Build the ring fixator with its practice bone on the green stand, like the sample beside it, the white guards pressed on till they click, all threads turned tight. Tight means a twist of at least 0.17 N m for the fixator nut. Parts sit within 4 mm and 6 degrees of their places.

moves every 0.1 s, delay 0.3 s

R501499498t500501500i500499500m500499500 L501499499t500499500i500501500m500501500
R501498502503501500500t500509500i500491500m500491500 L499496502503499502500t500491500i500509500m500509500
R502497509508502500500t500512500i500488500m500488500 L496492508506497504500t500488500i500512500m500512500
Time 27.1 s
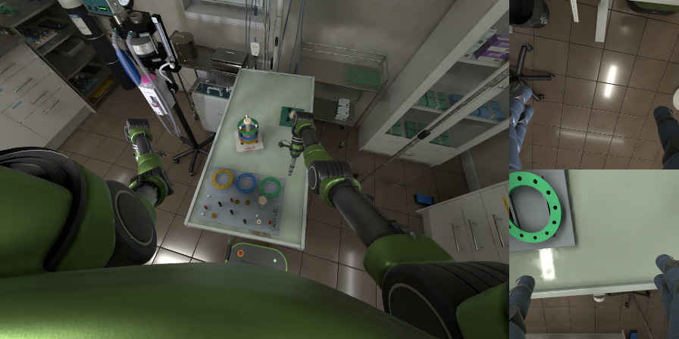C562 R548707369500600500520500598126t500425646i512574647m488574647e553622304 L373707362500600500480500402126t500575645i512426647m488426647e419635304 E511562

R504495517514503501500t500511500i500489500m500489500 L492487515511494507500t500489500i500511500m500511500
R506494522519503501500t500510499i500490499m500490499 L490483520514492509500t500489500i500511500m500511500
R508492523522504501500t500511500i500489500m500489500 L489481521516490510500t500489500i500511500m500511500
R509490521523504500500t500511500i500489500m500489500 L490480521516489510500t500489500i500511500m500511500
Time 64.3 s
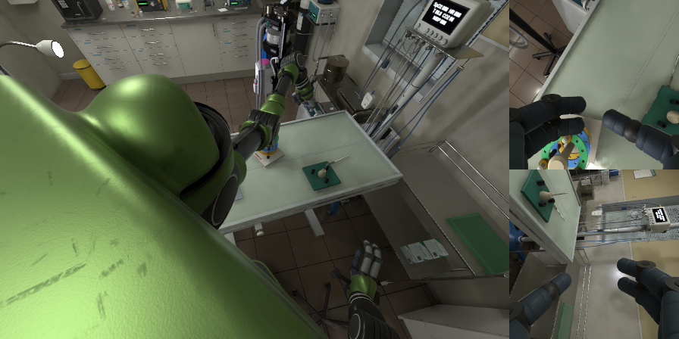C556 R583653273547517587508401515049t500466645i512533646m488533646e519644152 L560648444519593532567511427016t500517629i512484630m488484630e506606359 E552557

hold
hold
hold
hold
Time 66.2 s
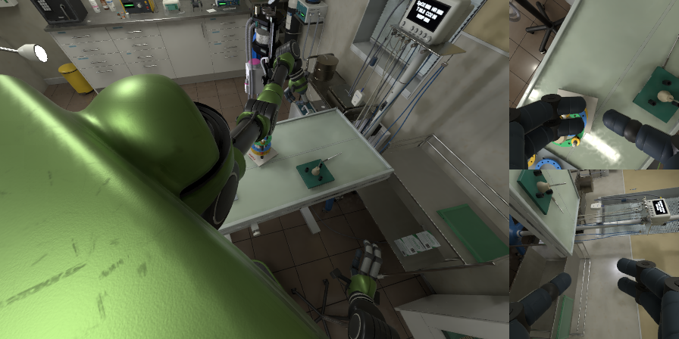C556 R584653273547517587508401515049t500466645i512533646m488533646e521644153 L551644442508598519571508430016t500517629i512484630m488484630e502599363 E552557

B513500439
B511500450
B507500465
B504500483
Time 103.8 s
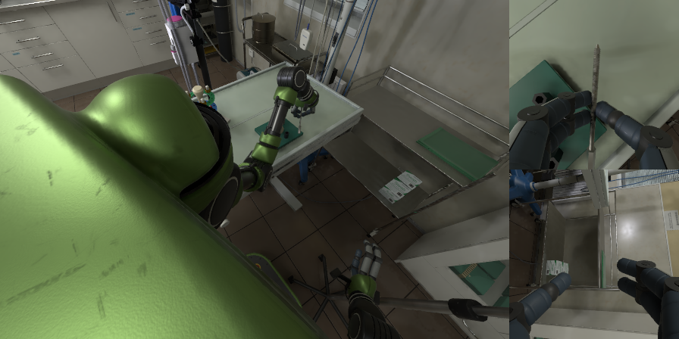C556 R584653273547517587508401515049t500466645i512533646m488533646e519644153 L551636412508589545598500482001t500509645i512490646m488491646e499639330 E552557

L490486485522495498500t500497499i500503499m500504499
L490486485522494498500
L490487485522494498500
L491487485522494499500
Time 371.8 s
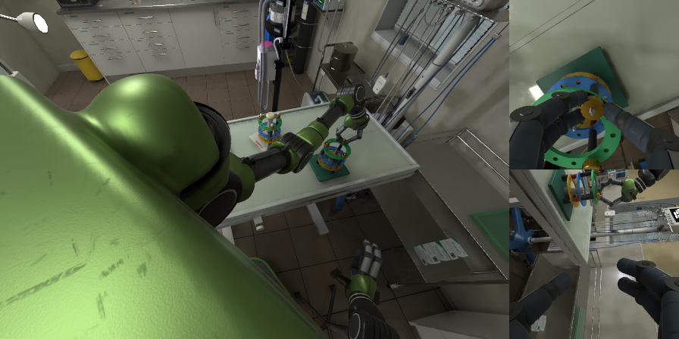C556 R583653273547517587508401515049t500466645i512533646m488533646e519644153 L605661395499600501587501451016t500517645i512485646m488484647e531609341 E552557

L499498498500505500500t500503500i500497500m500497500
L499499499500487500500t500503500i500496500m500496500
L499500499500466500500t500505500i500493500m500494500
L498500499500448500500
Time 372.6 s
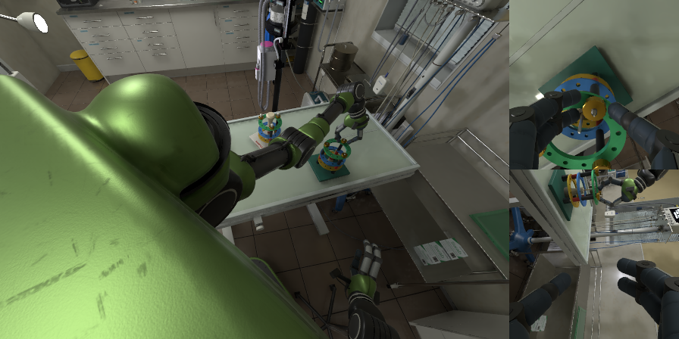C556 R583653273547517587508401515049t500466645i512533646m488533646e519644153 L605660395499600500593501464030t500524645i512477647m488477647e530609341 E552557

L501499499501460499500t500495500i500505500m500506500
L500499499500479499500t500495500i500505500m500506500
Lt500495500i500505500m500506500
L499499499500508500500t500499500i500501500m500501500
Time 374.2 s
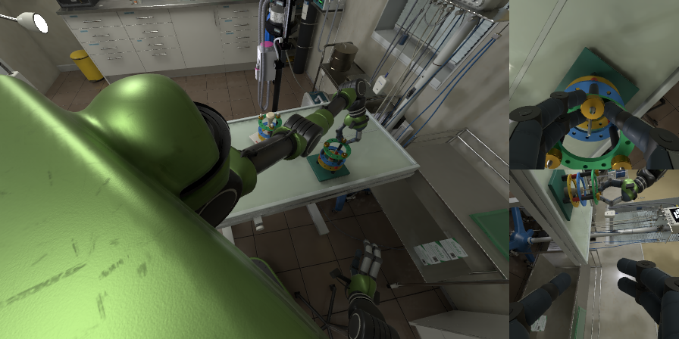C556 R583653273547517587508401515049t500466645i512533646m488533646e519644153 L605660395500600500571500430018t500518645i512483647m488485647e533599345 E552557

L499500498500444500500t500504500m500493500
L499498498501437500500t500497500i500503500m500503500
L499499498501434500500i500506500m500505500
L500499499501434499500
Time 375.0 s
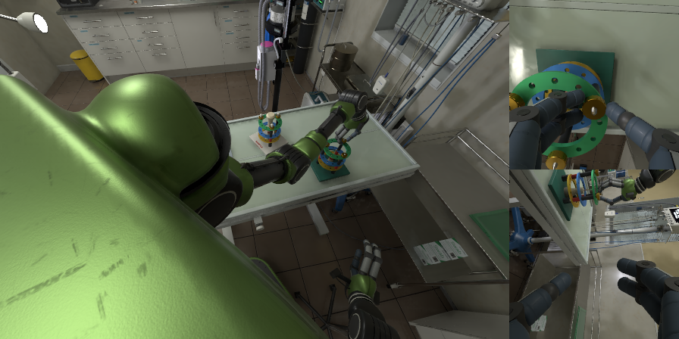C556 R583653273547517587508401515049t500466645i512533646m488533646e519644153 L605660396499600500595501530022t500520645i512482647m488482647e527621333 E552557

L498499499500517500500t500496498i500504498m500503498
L498500499500541501500t500492497i500506497m500505498
L499499500500559500500t500490496i500507497m500506498
L499499499499566500500t500491497
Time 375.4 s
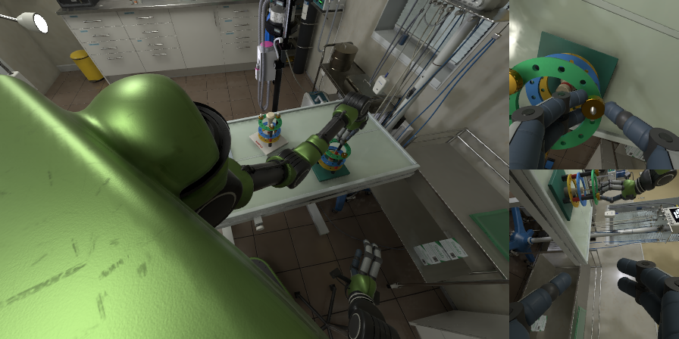C556 R583653273547517587508401515049t500466645i512533646m488533646e519644153 L605660395500600500590500544018t500519646i512484647m488484647e527623330 E552557

L499498499499565499500
L499498499499563499500
L499498499499552499500t500496499i500503499m500503499
L499498499499534499500t500500499i500500501m500501500
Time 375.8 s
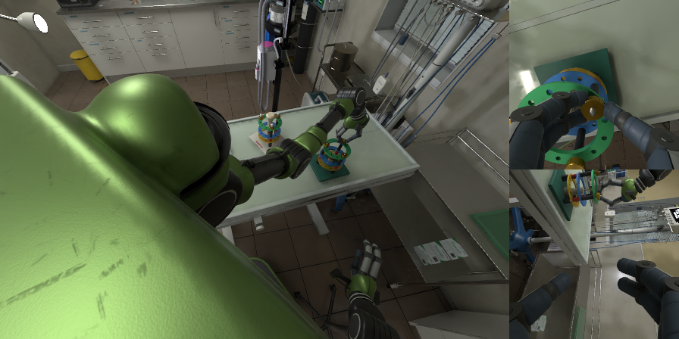C556 R583653273547517587508401515049t500466645i512533646m488533646e519644153 L605661395499600501596502472015t500517645i512485646m488485646e529614338 E552557

L499498498500517499500t500502500i500498500m500498500
Lt500503500i500497500m500497500
L499498498500502500500t500503500i500496499m500495500
Lt500506500i500493500m500493500
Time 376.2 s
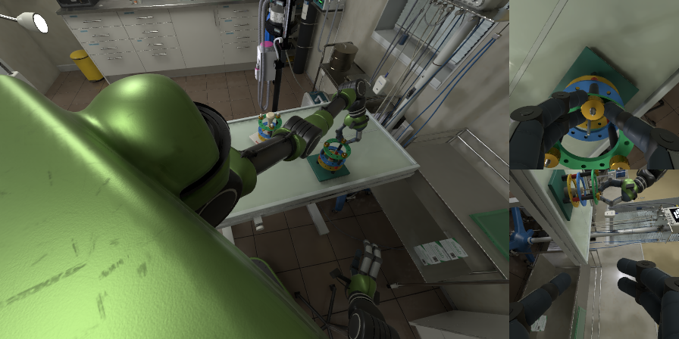C556 R583653273547517587509401515049t500466645i512533646m488533646e519644153 L605660395500600500572500430017t500519645i512484647m488485646e533600344 E552557

Lt500504500
hold
L499500500500489500500m500498500
L499500500500470500500t500501500
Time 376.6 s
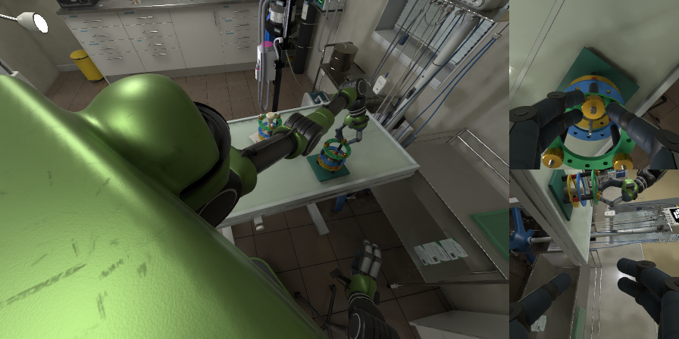C556 R583653273547517587508401515049t500466645i512533646m488533646e519644153 L605660395500600500571500429028t500524645i512478647m488479646e533599345 E552557

L499500499500452500500i500499500
L499499498501440500500m500499500
L499498498501435500500t500496500i500505500m500504500
L499499498501433499500
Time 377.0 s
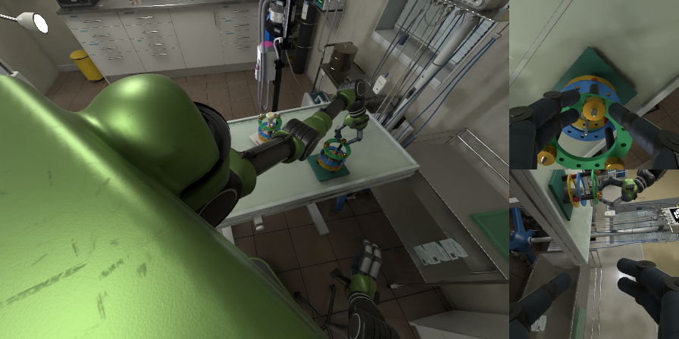C556 R583653273547517587509401515049t500466645i512533646m488533646e519644153 L605660396499600500584501445031t500524645i512477647m488477646e532603343 E552557

L500499498501439499500
L501499499501456499500t500496501i500505500m500504501
L501499499500475499500i500505500m500504500
Lt500496500i500505500m500505500
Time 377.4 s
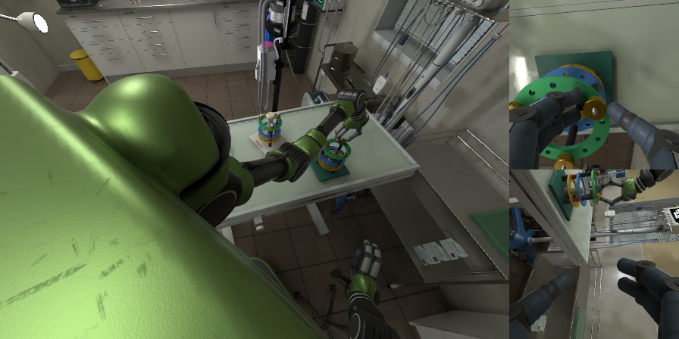C556 R583653273547517587508401515049t500466645i512533646m488533646e519644153 L605660395499600500596501528024t500521645i512481647m488480646e527622332 E552557

L499500499500504500500t500494500i500505500m500506500
L498500499500527501500t500499500i500500499m500502500
L498499499500549501500t500496499i500503499m500502499
L499500500500563500500t500493497i500506498m500504498
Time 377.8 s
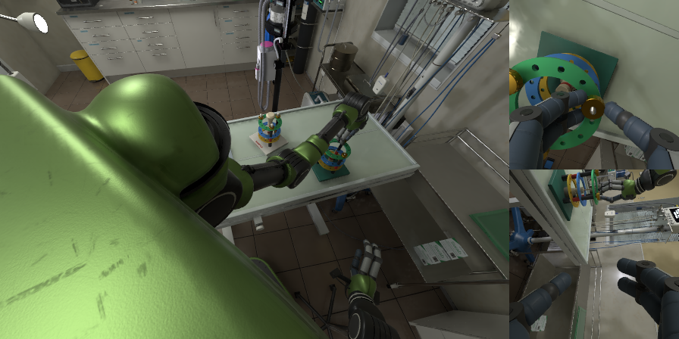C556 R583653273547517587509401515049t500466645i512533646m488533646e519644153 L606660395500600500588500547018t500519646i512484647m488484647e527623330 E552557

L500500499499567499500t500490496i500508498m500506498
L499499500499565499500m500506498
L499499499499560499500t500493497i500505498m500505498
L499498499499544499500t500498499i500502499m500502499
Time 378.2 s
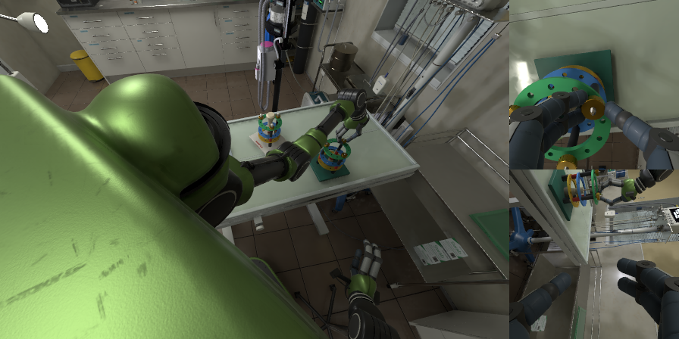C556 R583653273547517587508401515049t500466645i512533646m488533646e519644153 L605661395499600501599501484016t500518646i512485647m488484647e528616337 E552557

L499498498499527499500t500501500i500499500m500499500
L499498498500512500500t500502500i500498500m500498500
L499498498500502500500t500503500i500496500m500496500
L499499499500483500500t500504500i500495500m500495500
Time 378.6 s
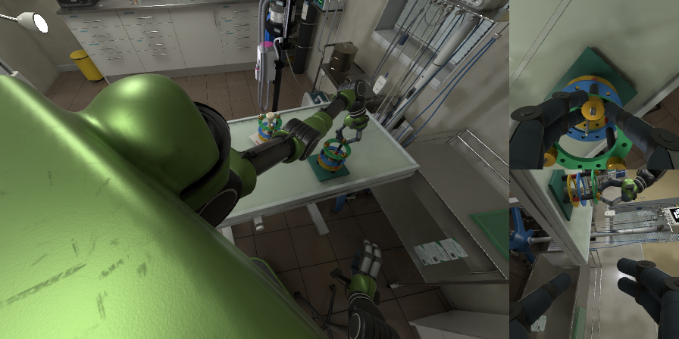C556 R583653273547517587508401515049t500466645i512533646m488533646e519644153 L605661395500600501575501434017t500518645i512485647m488484646e532603343 E552557

L499499499500463500500t500506500i500493500m500494500
L499500499500446500500t500504500
L499499498501438500500t500499500i500499500m500501500
L499499498501434499500t500495500i500505500m500505500
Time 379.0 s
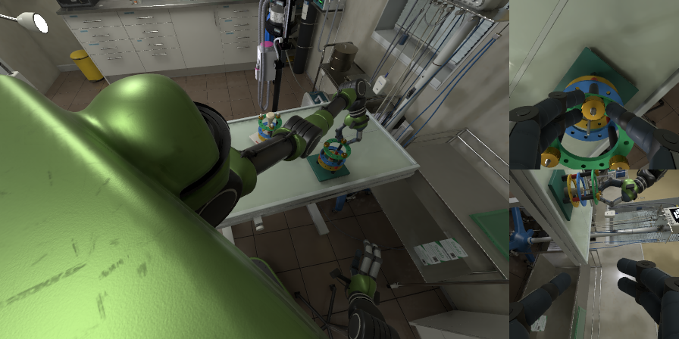C556 R583653273547517587509401515049t500466645i512533646m488533646e519644153 L605660395499600500582501443027t500523646i512480647m488479647e531605342 E552557

L500499498501432499500
L501499499500444499500t500495500i500505500m500505500
L501499499500464499500t500495500i500505500m500505500
L500499499501483499500t500495500i500505500m500505500
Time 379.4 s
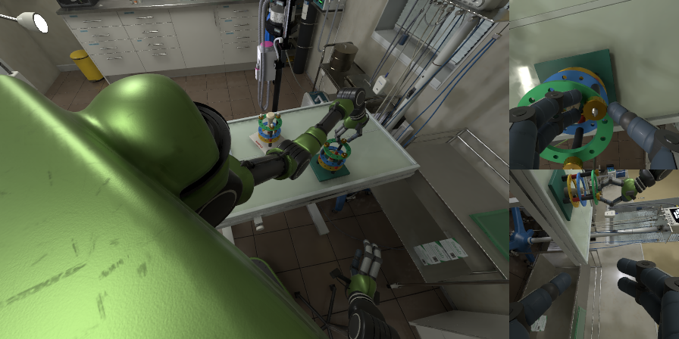C556 R583653273547517587508401515049t500466645i512533646m488533646e519644153 L605661395499600500598501518024t500521646i512481647m488481647e527621333 E552557

Lt500499500i500502500m500505500
L499499499500513500500t500498499m500501499
L499499499500537501500t500495498i500504499m500503499
L499499499500556501500t500491497i500506498m500504498
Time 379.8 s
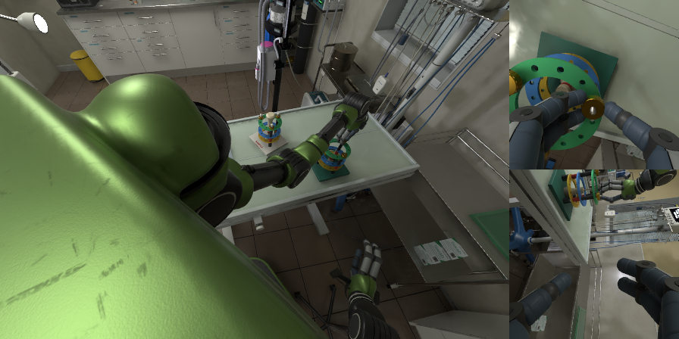C556 R583653273547517587509401515049t500466645i512533646m488533646e519644153 L605660395500600501587499548017t500518646i512484647m488485647e527623330 E552557

L499499500500565500500t500493498
L499499500499566499500t500493497
L499499500499564499500t500492497i500507497m500505498
L499498499499555499500t500495498i500504498m500503499
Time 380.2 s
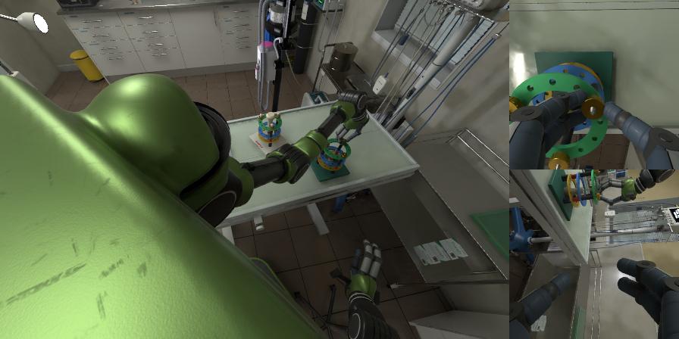C556 R583653273547517587509401515049t500466645i512533646m488533646e519644153 L605661395499600501600501496015t500517645i512484647m488485646e528618335 E552557

L499498498499538500500t500499500i500501500m500501500
L499498498499520500500t500502500i500499500m500499500
L499498498499508500500t500503500i500497500m500497500
L499498499500495500500t500504500i500496500m500496500
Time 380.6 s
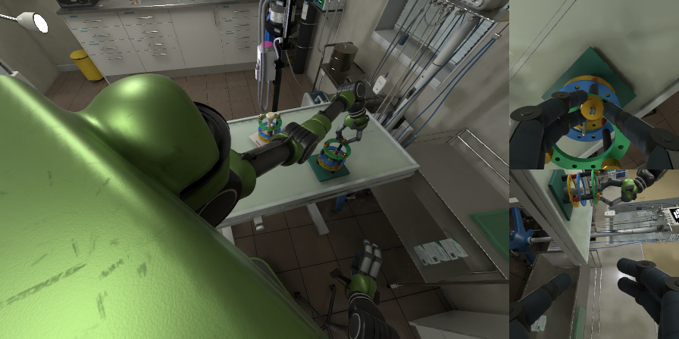C556 R583653273547517587508401515049t500466645i512533646m488533646e519644153 L605661395500600501575501434015t500517645i512484647m488485646e532602344 E552557

L498499499500475500500t500506500i500493500m500493500
L498500499500456500500i500493500m500493500
L499500498500442500500i500495500
L499499498501435500500t500495500i500506500m500505500
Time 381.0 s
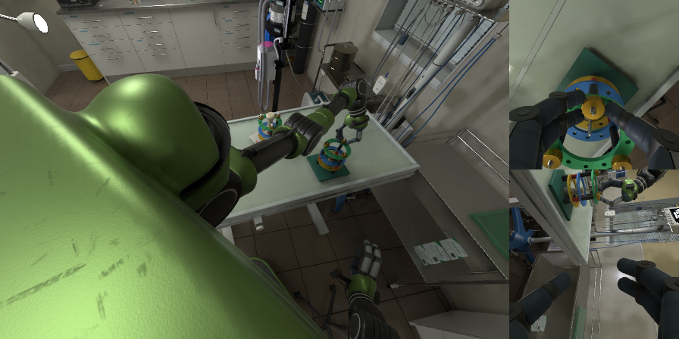C556 R583653273547517587508401515049t500466645i512533646m488533646e519644153 L605660395499600501577501437024t500521645i512480647m488481647e532602343 E552557

L500499498501433499500t500495500i500506500m500505500
L500498498501435499500
L501498499501452499500t500495500i500506499m500505500
L500498499501472499500t500495500i500506500m500505500
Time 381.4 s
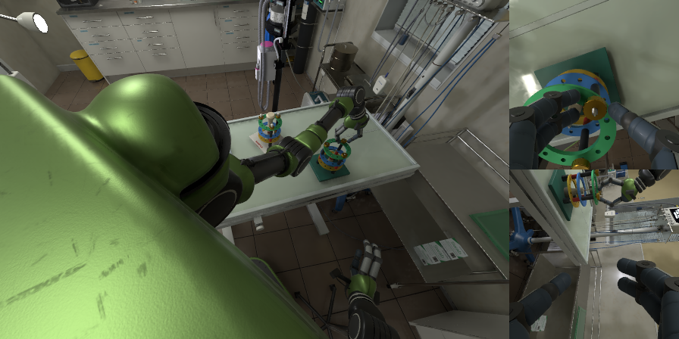C556 R583653273547517587508401515049t500466645i512533646m488533646e519644153 L605661395499600500600501495027t500522645i512479647m488479647e528616337 E552557

Lt500501500m500505500
L499500499500500500500t500498499i500501499m500501499
L499500499500522500500t500495498i500503498m500502499
L499500499499545501500t500490496i500504497m500503498
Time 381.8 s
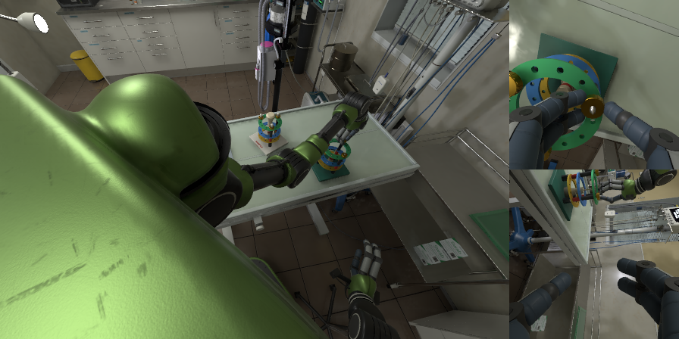C556 R583653274547517587509401515049t500466645i512533646m488533646e519644153 L605660396500600501588500547018t500519646i512483647m488484647e527623330 E552557

L499499500500561500500t500489496i500507497m500505498
L499499500499566500500t500491497
L499498500499565499500i500507498
L499498499499562499500t500494498i500506498
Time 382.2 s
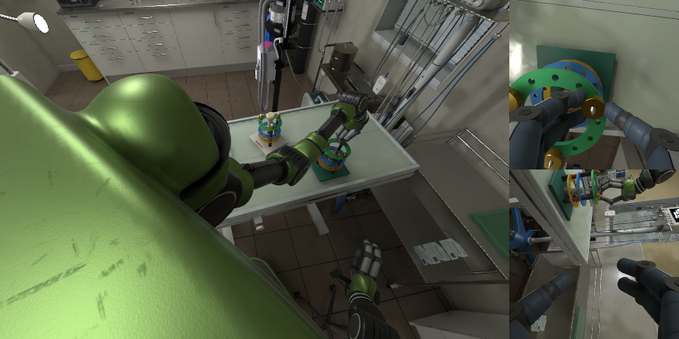C556 R583653274547517587508401515049t500466645i512533646m488533646e519644153 L605661395499600501598501518016t500517645i512484646m488485646e527622332 E552557

L499498498499548499500t500497499i500503499m500502499
L499498498499531499500t500501500i500499500m500499500
Lt500502500i500498500m500498500
Lt500503500i500497500m500497500
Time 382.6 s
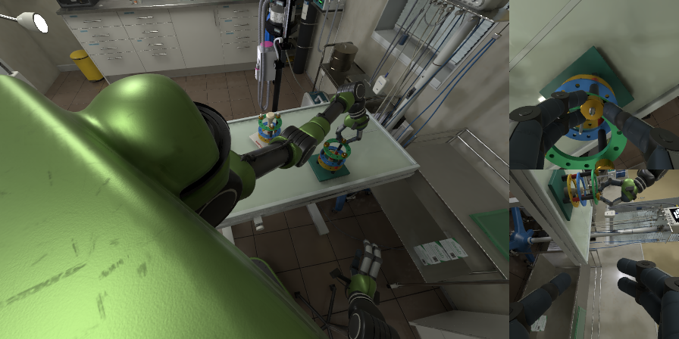C556 R583653273547517587508401515049t500466645i512533646m488533646e519644153 L605661395500600501579501439015t500517645i512484646m488485646e532604343 E552557

L499499499500487500500t500504500i500496500m500496500
L499499499500467501500t500505500i500494500m500493500
L499500499500449500500
L499499498501439500500
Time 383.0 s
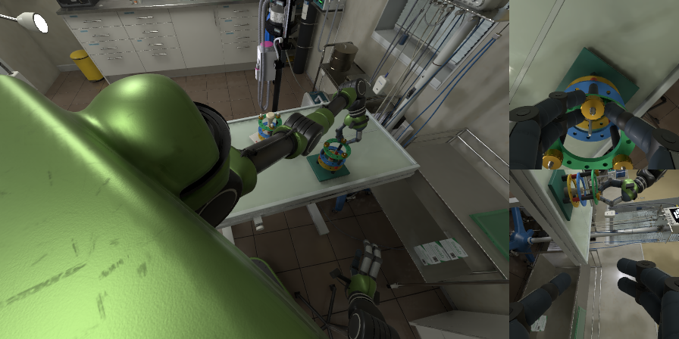C556 R583653273547517587508401515049t500466645i512533646m488533646e519644153 L605660395500600500571500430020t500519645i512482646m488483646e533599345 E552557

L499499498501434499500t500497501i500504501m500504501
L499498498501432499500i500504501m500504501
L500498498500441499500i500504500m500504500
L501499499500460499500t500495500i500506500m500506500
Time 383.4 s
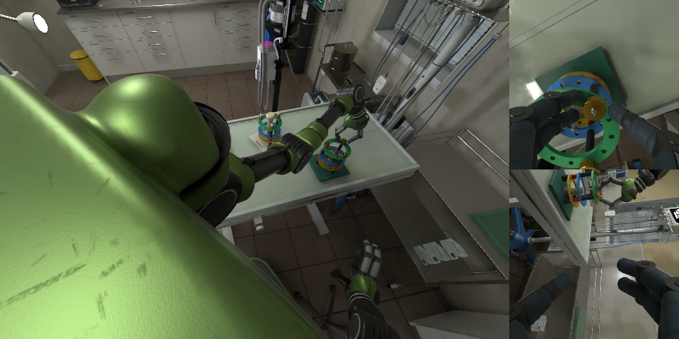C556 R583653273547517587508401515049t500466645i512533646m488533646e519644153 L605661395499600500600501493029t500523645i512477646m488477646e528617336 E552557

L501499499500479499500t500494500i500506500m500506500
L500499499501492500500t500494500
L499499499t500499499i500502499m500501499
Lt500496498i500504498m500503498
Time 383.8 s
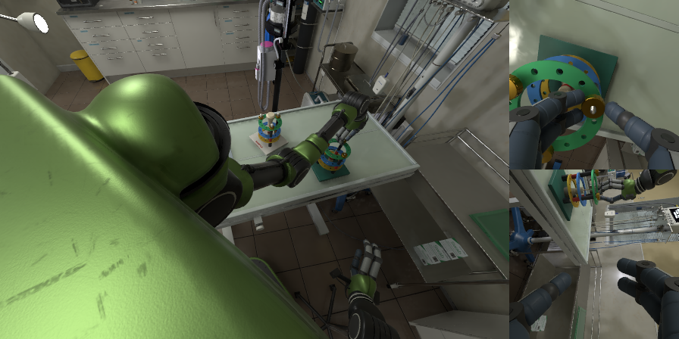C556 R583653274547517587509401515049t500466645i512533646m488533646e519644153 L605660395500600500589500545020t500519646i512482647m488482647e527622331 E552557

Lt500493496i500507497m500506497
Lt500490496i500508497m500507498
L499499499500511500500
L498499499500532500500
L498499499499553500500
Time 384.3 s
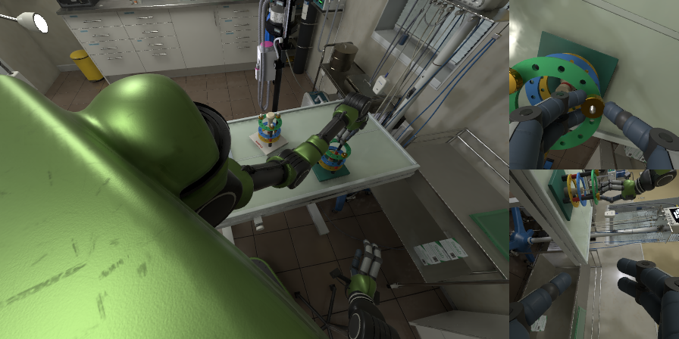C556 R583653273547517587508401515049t500466645i512533646m488533646e519644153 L605660395500600501587500549016t500517645i512484647m488485646e527623330 E552557

L499499500499564500500m500505498
L499499500499566500500
L499499500499564499500
L499498499499558499500t500494498i500505498m500504499
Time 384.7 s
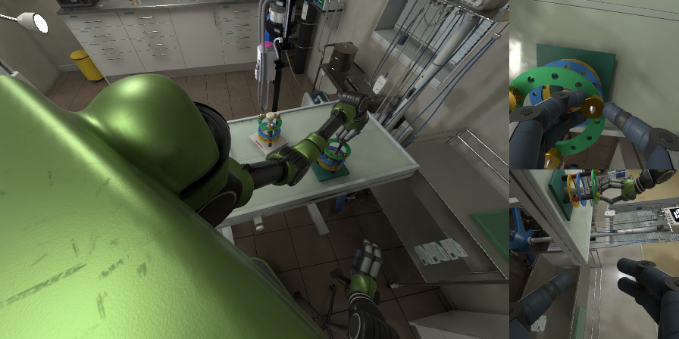C556 R583653274547517587509401515049t500466645i512533646m488533646e519644153 L605660395499600501598501520016t500517645i512484647m488485646e527621333 E552557

L499498499499542499500t500498500i500502500m500501500
L499498498499524499500t500501500i500499500m500499500
L499498498500510500500t500502500i500498500m500498500
L499499499500499500500t500503500i500497500m500497500
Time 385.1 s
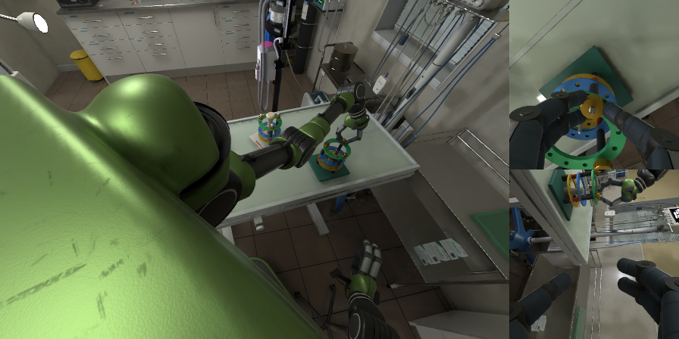C556 R583653273547517587508401515049t500466645i512533646m488533646e519644153 L605661395499600501580501440016t500517645i512484647m488485646e532602344 E552557

L499499499500479500500t500504500i500495500m500495500
L499500499500459500500t500506500i500494500m500492500
L499500499500444500500t500504500m500494500
L499499498501437500500t500497500i500504500m500503500
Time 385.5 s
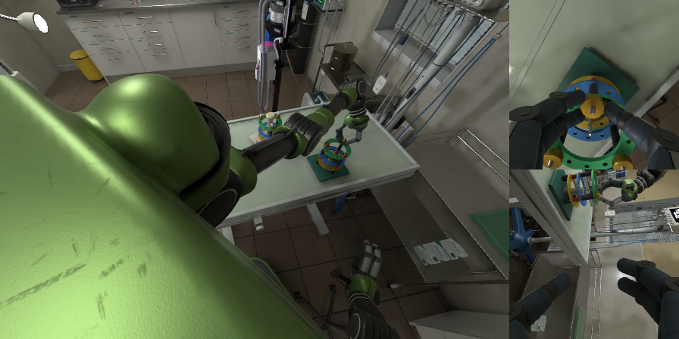C556 R583653273547517587508401515049t500466645i512533646m488533646e519644153 L605660395500600501572501430020t500520645i512482647m488483647e533599344 E552557

L499498498501434499500m500505500
L500499498501434499500
L501499499501448498500t500495500i500506500m500505500
L501499499501468499500t500495500i500506500m500505500
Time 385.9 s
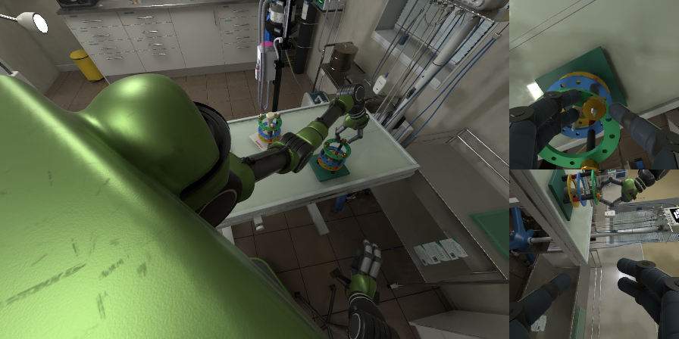C556 R583653273547517587508401515049t500466645i512533646m488533646e519644153 L605661395499600500600502491027t500523645i512479647m488478647e527618335 E552557

L500499499500486500500t500495500i500506500m500505500
L499499499500496500500t500501500i500501499m500505500
L498500499500517500500t500496498i500504498m500502499
L498500498500541500500t500493497i500506497m500504498
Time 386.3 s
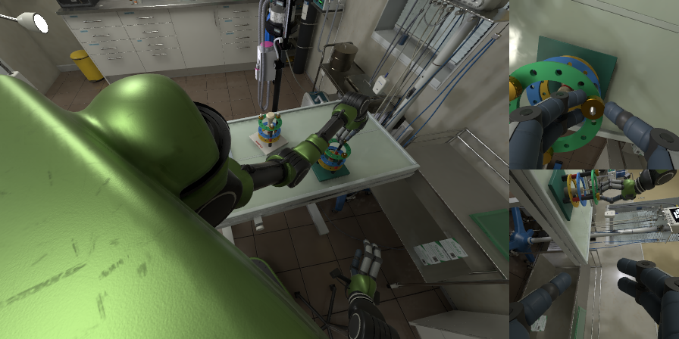C556 R583653274547517587509401515049t500466645i512533646m488533646e519644153 L605660396500600501590500544018t500518646i512484647m488483647e527623330 E552557

L499499499500559501500t500492497
L500499500499566500500
L500499500499565500500t500492497i500506498m500504498
L499498500499563499500t500492497i500507498m500505498
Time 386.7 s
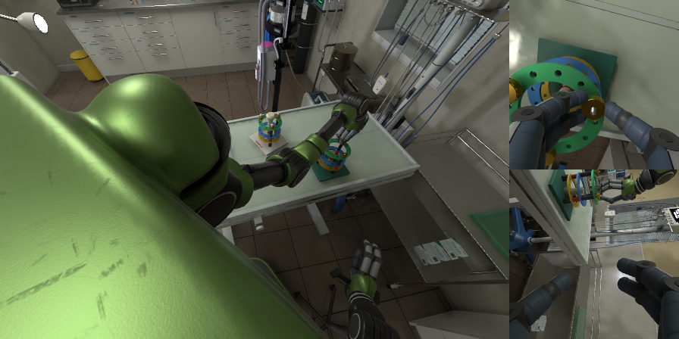C556 R583653274547517587508401515049t500466645i512533646m488533646e519644153 L605661395499600501598501522015t500518645i512485647m488485647e527620334 E552557

L499498499499552499500t500496499i500503499m500503499
L499498498499534499500t500501500i500500501m500500501
L499498498500517499500t500502500i500498500m500498500
Lt500503500i500497500m500497500
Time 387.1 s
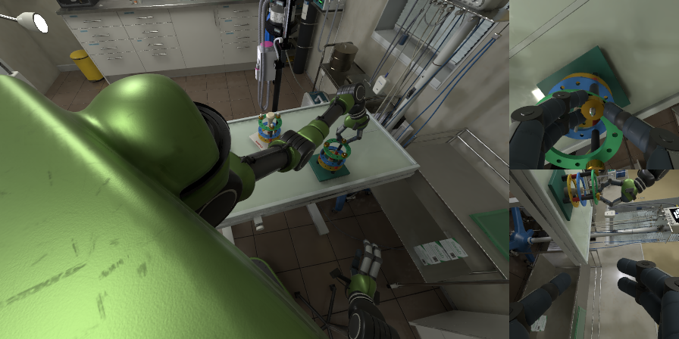C556 R583653273547517587508401515049t500466645i512533646m488533646e519644153 L605661395499600501585501447015t500517645i512485647m488485646e532604343 E552557

L499499499500491500500t500504500i500496500m500496500
L499499500500471500500t500506500i500492500m500492500
L499499499500452500500t500504500
L499499498500440500500m500495500
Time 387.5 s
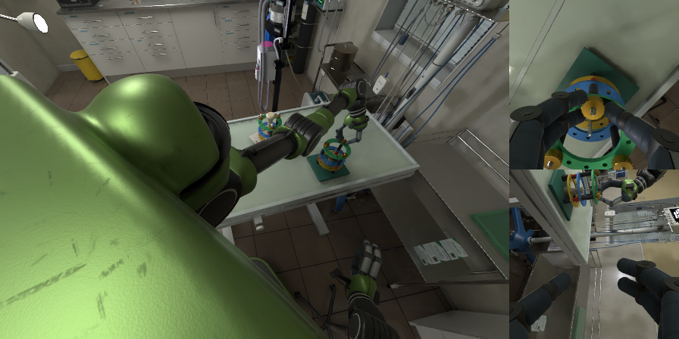C556 R583653273547517587508401515049t500466645i512533646m488533646e519644153 L605661395500600501571500429019t500519645i512484647m488484647e533599344 E552557

L499499498500435500500t500496501i500506500m500505500
L499499498501433499500i500506500m500505500
L500499499501438499500t500495500m500505500
L501499499501456499500t500494500i500506500m500505500
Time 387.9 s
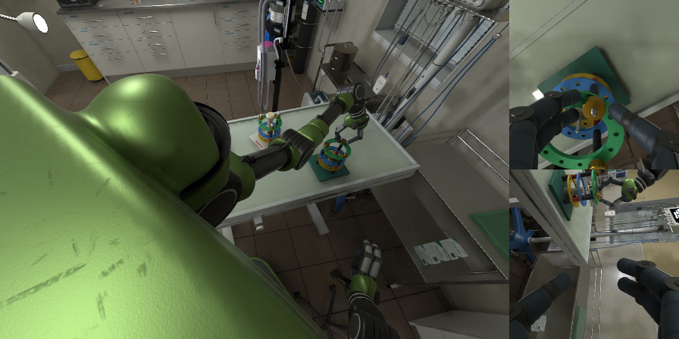C556 R583653273547517587509401515049t500466645i512533646m488533646e519644153 L605660395499600500595501469031t500524645i512477647m488476647e529613339 E552557

L501499499501475499500t500499500i500506500m500505500
L500499499i500506500m500505500
L499499499500504500500t500497499i500502499m500501499
L498499499500527501500t500492498i500503499m500502499
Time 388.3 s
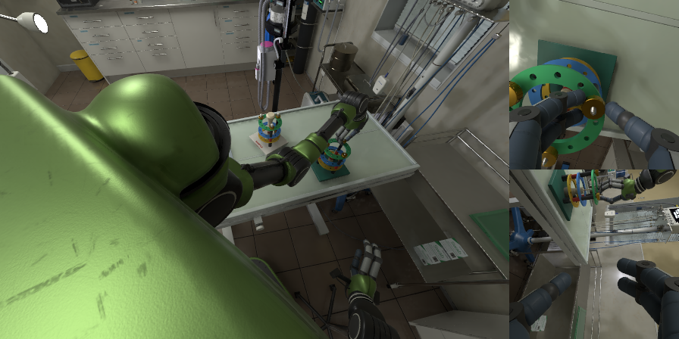C556 R583653274547517587509401515049t500466645i512533646m488533646e519644153 L605660396500600500590500544019t500519646i512483647m488483647e527623330 E552557

L499500499500549501500t500489496i500505497m500504498
L499499500500563500500t500489496i500507497m500506498
L499499499499567500500i500508497
L499498499499565499500
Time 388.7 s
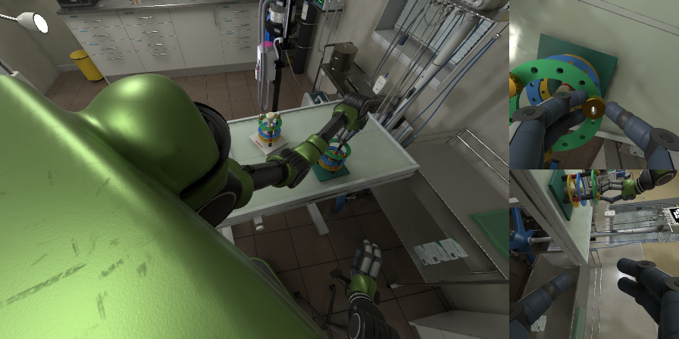C556 R583653274547517587508401515049t500466645i512533646m488533646e519644153 L605660395499600501595501532017t500519646i512484647m488484647e527621332 E552557

L499499499499560499500t500493498i500507498m500505499
L499498499499545499500t500497499i500503499m500502499
L499498498499527500500t500501500i500499500m500499500
L499498498499512500500t500502500i500498500m500498500
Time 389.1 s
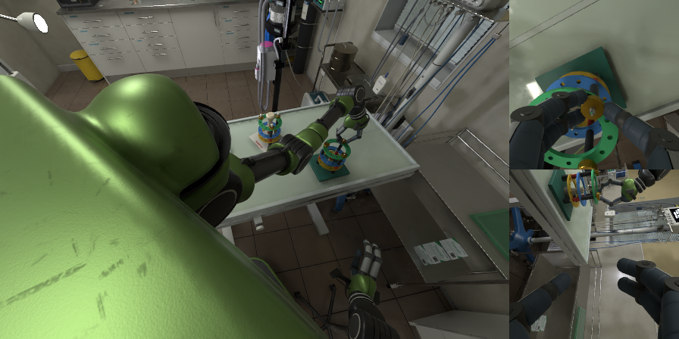C556 R583653273547517587508401515049t500466645i512533646m488533646e519644153 L605661395499600501590502456016t500517645i512484647m488484647e531608341 E552557

L499499498499502500500t500503500i500497500m500496500
L499499499500483500500t500504500i500496500m500496500
L498499499500463500500t500506500i500493500m500494500
L498499499501446500500t500504500
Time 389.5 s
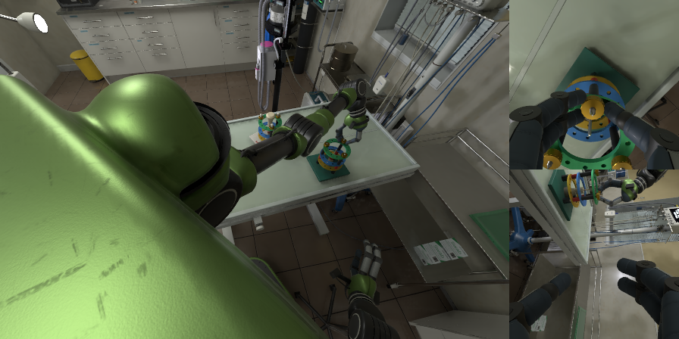C556 R583653273547517587508401515049t500466645i512533646m488533646e519644153 L605660395500600500571501429020t500520646i512483647m488482647e533599345 E552557

L499499499501437499500t500499500i500500499m500501500
L500499498501434499500t500494500i500507499m500505500
L500499498500433499500i500506500
L501499498500445499500t500494500i500505500m500505500
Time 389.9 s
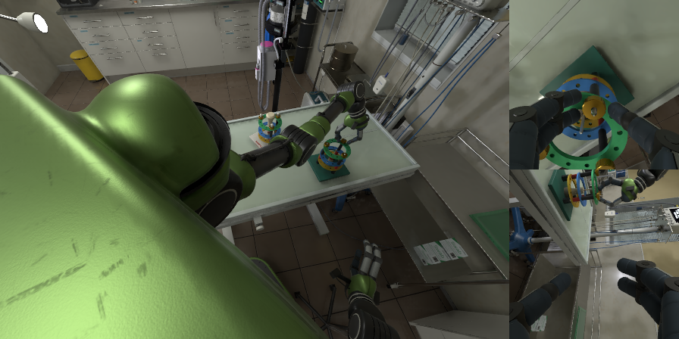C556 R583653273547517587508401515049t500466645i512533646m488533646e519644153 L605660395499600500595501467031t500525646i512476647m488477647e528615338 E552557

L500499499501464499500t500497500i500505500m500505500
L500499499501482500500t500500499i500506500m500505500
Lt500501500i500501500m500505500
L499499499500513500500t500496499i500501499m500501499
